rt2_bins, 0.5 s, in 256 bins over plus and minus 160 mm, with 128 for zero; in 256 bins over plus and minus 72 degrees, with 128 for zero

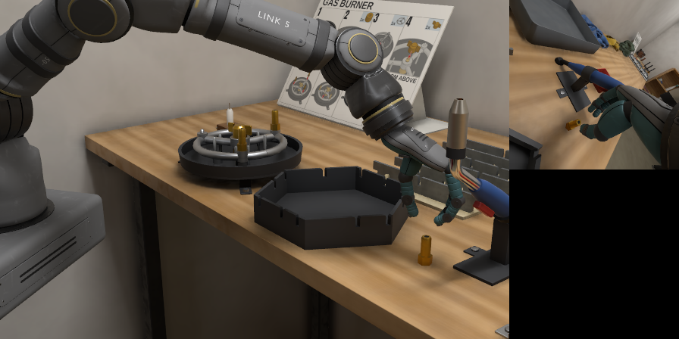R 146 -594 923, 0 0 -100, -26 -97 0, 24, tips 13 21 104, 17 57 105, 4 57 105. Base. Camera -659 -649 1255, 89 32 -33, 33 -94 -2

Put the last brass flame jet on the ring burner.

0 128 128 99 128 128 128 178 128 128 128 128 128 128 128 128 128 128 128 128
